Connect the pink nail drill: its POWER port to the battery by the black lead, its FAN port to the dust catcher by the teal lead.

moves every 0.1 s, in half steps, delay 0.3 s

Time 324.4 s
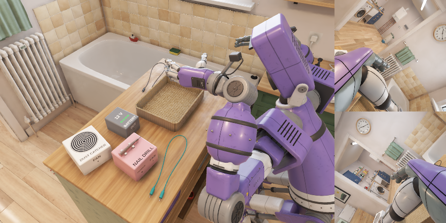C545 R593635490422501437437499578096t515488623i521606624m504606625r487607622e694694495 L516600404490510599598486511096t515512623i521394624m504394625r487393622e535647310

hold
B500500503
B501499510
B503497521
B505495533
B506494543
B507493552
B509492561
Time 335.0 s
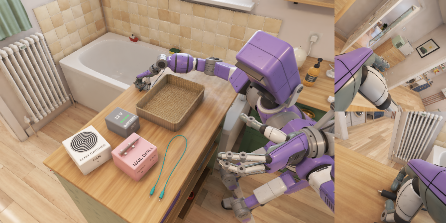C545 R459725521485593465408500540012t517528606i518566608m506543575r490540566e564684522 L538600326416510554552486584096t515512623i521394624m504394625r487393622e623647283

Rt500502500i500498500
Rt500505500i500495500
hold
Ri500495501
Rt500502501i501496501
Ri501495501
Rt500502500i501495500
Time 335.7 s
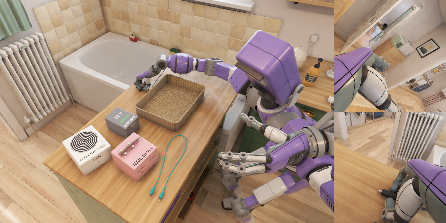C545 R459725521485593465408500540006t518532606i518562607m506543575r490540566e564684522 L538600326416510554552486584096t515512623i521394624m504394625r487393622e623647283

Ri499500500
Rt500505497i500494496m500500498r500500498
Rt501512493i502488492m500500497r500500497
Rt502517490i504483489m500500497
Ri503485491m500500497r500500497
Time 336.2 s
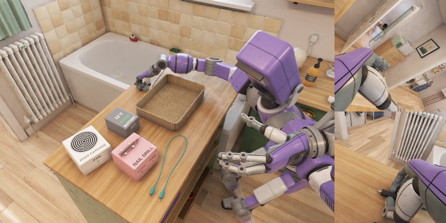C545 R459725521485593465408500540002t518534606i518558607m506543574r490540566e564684522 L538600326416510554552486584096t515512623i521394624m504394625r487393622e623647283

Rt502517491i503484491m500500497r500500497
R500504500500500500500m500500497
Rm500500497r500500497
hold
R499502498m500500497r500501497 L497504499t500498501i500502501m500503500r500503500
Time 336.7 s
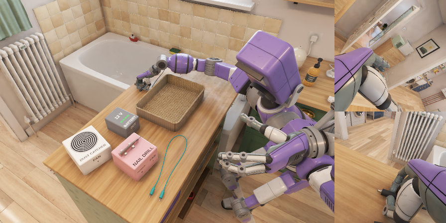C545 R459726521485593466408500540000t518535605i519557607m506544569r490540561e564684522 L538600326416510554552486584096t515512623i521394624m504394625r487393622e623647283

R499492498 L487530494492506497500t500492501i500508501m500508500r500509500
R499474496m500500497r500501498 L472560489482514492500t500489501i500511501m500512500r500512500
R500448489499504498500t501513493i502487493m500500497r500501498e499474509 L461584483475518490500t500488500i500513500m500512500r500512500
R502428478498508494500t501509496i501491496r500501498 L458594480471520492500t500488500i500511500m500512500r500512500
R506414461496514491500t501507497i501493497m500501498 L456602480469522491500t500488500i500511500m500512500r500512500
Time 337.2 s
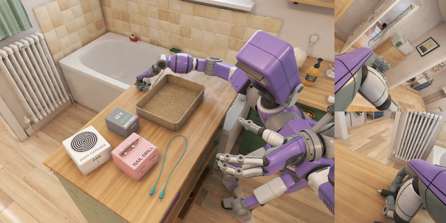C545 R459724521485593466408500540000t518535605i519556607m506544565r490541557e564684522 L535606325419515557556490582087t515504624i521403626m504402625r487402622e621653282

R508412443493520488500t501509495i502491495r500501499 L454604481469522491500t500486500i500512500m500512500r500512500
R508414433492522486500t501511494i502489493r500501500 L453602484467522493500t500487500i500511500m500512500r500512500
R508420422490522485500t501513493i502487492 L449602490468522495500t500489500i500512500m500512500r500512500
R511434412490522485500t502515492i503486491 L444596498468522495500t500491500i500512500m500512500r500512500
R511448406491520487500t502516490i503484489 L436590507466520496500t500491500i500513500m500512500r500512500
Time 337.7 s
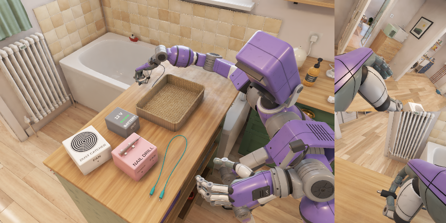C545 R461703510488592464415509552001t518535606i519557608m506545562r490543555e560677522 L524632321433537564570506571049t515485624i521421626m504421625r488421622e613676282

R512462399489520487500t503517490i503484489 L431584520467520498500t500491500i500511500m500511500r500511500
R512474392489520487500t503519489i504482489 L424578531468522500500t500490500i500506500m500505500r500505500
R510490408491518488500 L435558531473518502500t500498499i500503499r500503500e481450490
R507498424493514492500 L444540528477514502500t501484495i499511497m500506498e451494500
R509500430491512493500i504483489e470506473 L446530532482512503500t500498500i500501500m500502500
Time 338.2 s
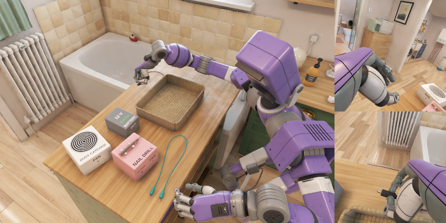C545 R465690485491590457429524566000t518535606i519556607m506545562r490543556e548678514 L508656324447558562583521551017t515471624i521439626m504438626r488438622e613675282

R510500419491516493500t502514492i503487492m500501500e471494475 L437530543478514504500t501490498i500505499m500503499
R510500404490518491500t501510495i502491495m500501499r500501499e466480472 L423530557472518506500t499508502i501495501m500498500
R511502391488520490500t502509496e463474469 L413530570468522506500t499504502m500499501
R513502390485522489500t501511494i502489494m500500501e461470466 L412524577468522506500t499505502m500499501
R514500392486522491500t502513493i502487493r500499501e463468465 L414516578469520510500
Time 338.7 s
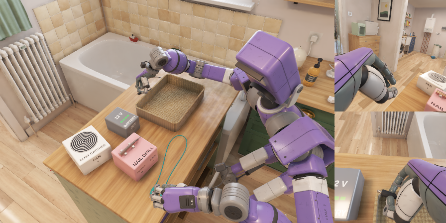C545 R468689464490587452441533573001t518535606i519556608m506545562r490543555e540678506 L492666333454569555589532533004t516462623i521444624m504441624r488439622e593681286

R515500389486522491500t502515491i503486491e461464459 L414516578470520511500
R512500399486520492500t502516491i503485490e466466462 L414518578468522512500
R510498415487516494500t502515492i503486491e471468464 L414518576469522514500
R505500447492510497500t502516491i503485491e482478477 L415516575472520515500
R502500478t502514492i502487492 L416516577472520515500
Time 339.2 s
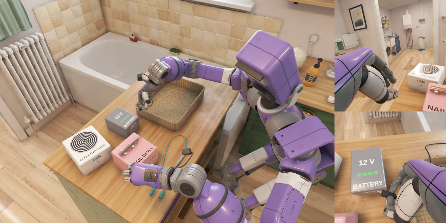C545 R471690435487582444459547578001t518535606i519556608m506545563r490543556e530669496 L469672353459581543590544504012t515467625i521440625m504440625r488439622e566685300

Rt502510495i502491495m500500499r500501499 L414518578472520517500
Rt502509496 L415520575473522519500
Ri500491495 L424518565477518518500
Rr500499500 L435512555480516516500
L458508535487510511500
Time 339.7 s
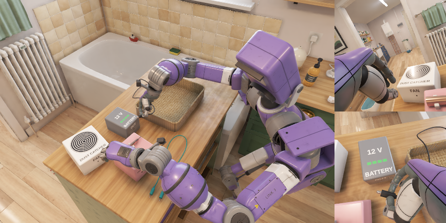C545 R472690428486581442463550579001t518535606i521556608m506545562r490544555e528667493 L447678372456585529581552474012t515467625i521440625m504440625r488439622e547681319

L482504514
hold
hold
hold
hold
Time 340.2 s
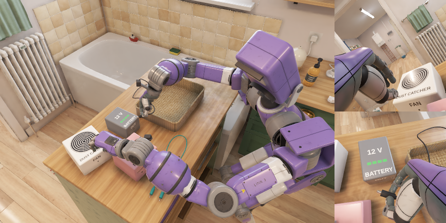C545 R472689428486580442463550578001t518534606i519556608m506545562r490543555e528667493 L438680380451584524575554462012t515467625i521440625m504440625r488439622e541678328

hold
B500502498
B501504495
B502507492
B502510489
B503513486
B503516483
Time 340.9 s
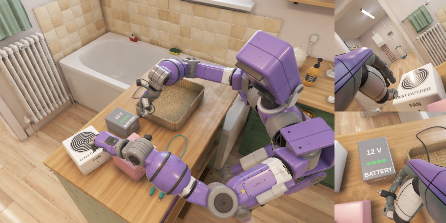C545 R472689429485580442464550579001t518534606i519556608m506545562r490543555e529667493 L437679381451584525574555461012t515467625i521440625m504440625r488439622e540678327

B504518480
B505521477
B506523475
R500500500 B506526473
B506528470
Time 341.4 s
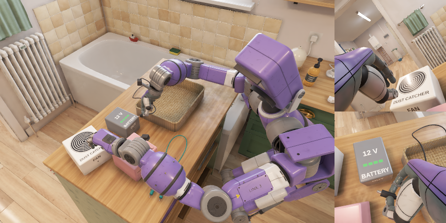C545 R473689430482580443469550581001t518534606i519556608m506545562r490543555e534667490 L435679384453584528572555457012t515467625i521440625m504440625r488439622e535678324

B507530468
B508532465
B508533464
B508534462
B509536460
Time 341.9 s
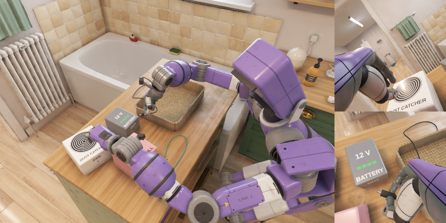C545 R475689431476580446478550584001t518534606i519556608m506545562r490543555e542667485 L432679390457584533567555449012t515467625i521440625m504440625r488439622e524678320

B509538459
B510539457
B510540457
B510540456
B510541455
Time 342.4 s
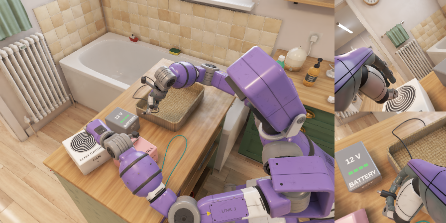C545 R478689433468580450491550586001t518534606i519556608m506545562r490543555e551667477 L429679399462584539559555440012t515467625i521440625m504440625r488439622e510678316

B510541455
B511542454
B511542455
B511542454
B510542454
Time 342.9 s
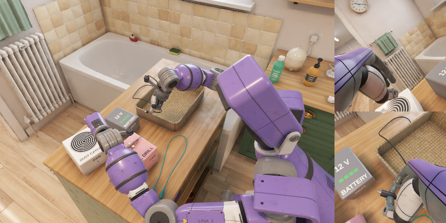C545 R481689435460580456504550587001t518534606i519556608m506545562r490543555e560667466 L427679408469584545548555431012t515467625i521440625m504440625r488439622e494678314

B510540456
B510539457
B510538458
B509538458
B509537460
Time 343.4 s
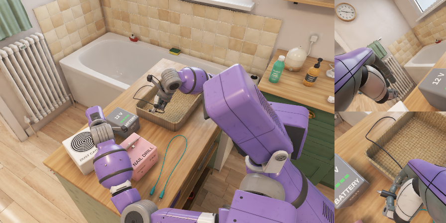C545 R484689436454580463518550585001t518534606i519556608m506545562r490543555e567667454 L426679418476584549537555425012t515467625i521440625m504440625r488439622e477678314

B508535462
B508533464
B507531466
B507529469
B507527470
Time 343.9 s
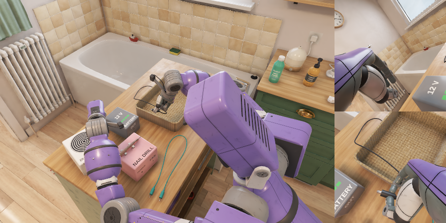C545 R487689437449580470530550581001t518534606i519556608m506545562r490543555e572667442 L428680427484584552525555420012t515467625i521440625m504440625r488439622e463678317

B506525472
B505523475
B505521478
B504518481
B503515484
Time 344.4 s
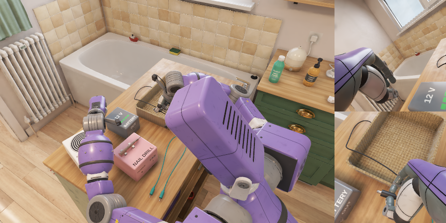C545 R489690437446580475539550578001t518534606i519556608m506545562r490543555e574667433 L429680434489584553517555418012t515467625i521440625m504440625r488439622e453678320

B503512486
B502509489
B501507492
B501505496
hold
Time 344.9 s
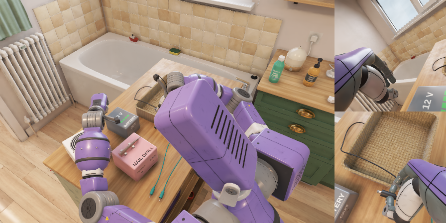C545 R490689437445580478543550575001t518534606i519556608m506545562r490543555e575667429 L430679437492584554512555417012t515467625i521440625m504440625r488439622e447678323

Rt501510495i501492496m500500501
hold
hold
hold
hold
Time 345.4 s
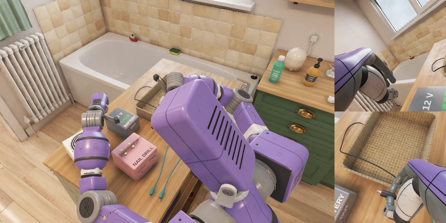C545 R490690437445580479544550575001t518534606i518556608m506545563r490543555e575667428 L430680438493584554512555417012t515467625i521440625m504440625r488439622e446678323

hold
R485520489 L506516510
R467542476500502500500 L510536522500502500500
R450564466 L513554527
R442576460500504500500 L511558524500504500500
R440584456 L509554513
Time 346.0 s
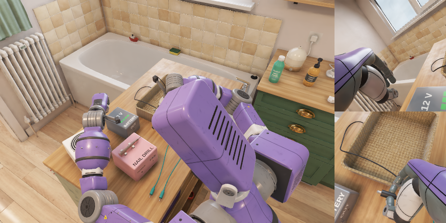C545 R487694434444580479544550575001t518535606i518556608m506545563r490543555e572669427 L431683440493584554511555417012t515467625i521440625m504440625r488439622e448680324

R442586460500504500500e455538483 L505542507
R445570480 L501526502
R449550500501502502500t501512494i502489493
R460528513t502514493i503487492
R473510515t502515492i503485491
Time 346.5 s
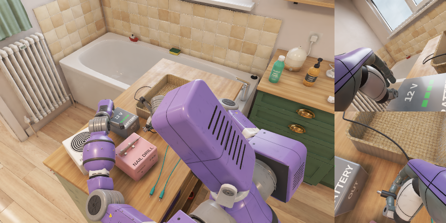C545 R472713425444581480546550573001t518535606i518556608m506545563r490543555e560678423 L433695443494584554510555417012t515467625i521440625m504440625r488439622e451684326

R487500509i503486492
Rt501510495i502490495m500500499r500501500
Ri502491495
hold
hold
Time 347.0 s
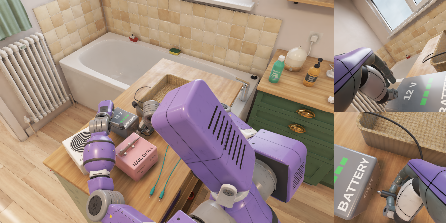C545 R466717427444580480546550573001t517535606i519556608m506545563r490543555e555679421 L433695443494584554510555417012t515467625i521440625m504440625r488439622e451685326

hold
R498498507 L500512500
R494496513 L500520500
R494496511 L500522500
R493498505 L498516501
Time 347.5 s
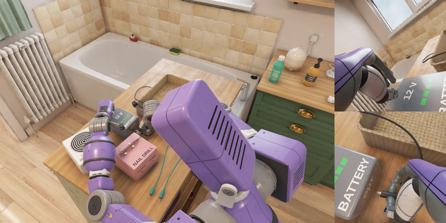C545 R466717428444580481546550573001t517535607i520556608m506545562r490544555e555679421 L433695443494584554510555417012t515467625i521440625m504440625r488439622e451685326

R493500505 L500514500
R493500505 L500518500t500501500
R490502506
R487502505 Lt500504501
hold
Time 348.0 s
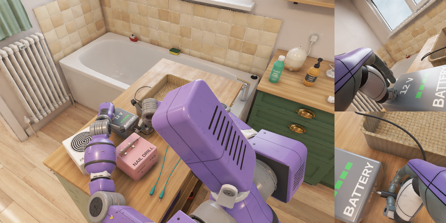C545 R464716430444580481546550573001t517535607i520556608m506545562r490544555e553678421 L433698443494583555509555417009t515464624i521440625m504440625r488439622e451687325

Rt504512494i501489493m500500501r500499501 Lt500506502
Rt504513493i501487492 Lt501507502
Rt505515492i500486491
Rt505517490i499484490 Lt501508502
Rt506519489i503483489 Lt501509502
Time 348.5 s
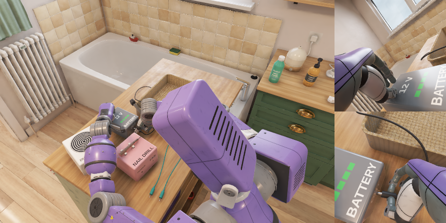C545 R463717430444580481546550573001t515535606i523556608m506545562r490543556e552678421 L433698443494583555509555417008t515463623i521440625m504440625r488439622e451687325

Rt506520488i503482488
Lt501510503
R506502500
R515502494 Lt501511503
R514502492t506519489i503484489
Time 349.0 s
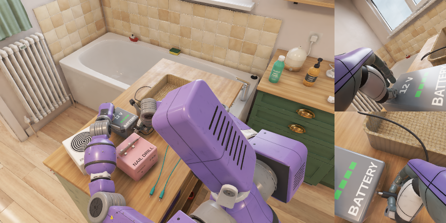C545 R463716430443580481546550574001t515535606i519556608m506545563r490543556e552678421 L433698443494583555509555417009t515464624i521440625m504440625r488439622e451687325

Rt504514492i502487492m500500499r500501499 Lt500512502
Rt503510495i501492496
hold
Lt500513502
Rt502510495i502491495
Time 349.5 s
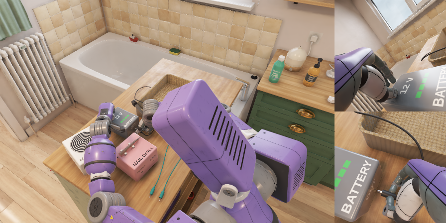C545 R465716428443580481546550573001t518535606i519556608m506545562r490544555e554679421 L433698443494583555509555417010t515465624i521440625m504440625r488439622e451687325

hold
R499502503 Lt500513502
Lt500514502
hold
hold
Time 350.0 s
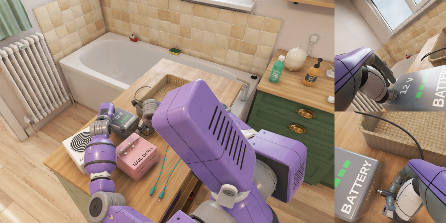C545 R465716429443580481546550573001t518535606i519556609m506545562r490544555e554679421 L433698443494583555509555417010t515465624i521440625m504440625r488439622e451687325

R498502501 Lt501514503
R496502500
R493502503 Lt501515503
R490502506
R488500507
R488500507
R492500507i501490494m500500501r500499501 Lt501516503
Rt502513494i502488493
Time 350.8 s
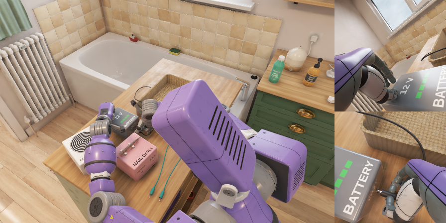C545 R464717429444580481546550573001t518535606i519556609m506545562r490544555e552679421 L433698443494583555509555417011t515466624i521440625m504440625r488439622e451687325

Rt503515492i503486491
Rt503516491i503485491
Rt504519489i504483489
R493500505t504520488i504482488 Lt501517503
R491500505
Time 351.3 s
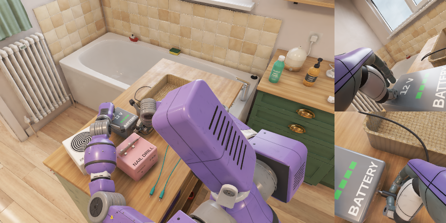C545 R463717430444580481546550573001t518535606i519556608m506545563r490543556e552679420 L433698443494583555509556417011t515466624i521440625m504440625r488439622e451687325

R486498508 L500518500t501517502
R483498511
R482496514 L502518499t502517502
R480496514 L504518499
R485496510 Lt503518503
Rt504519489i504481487
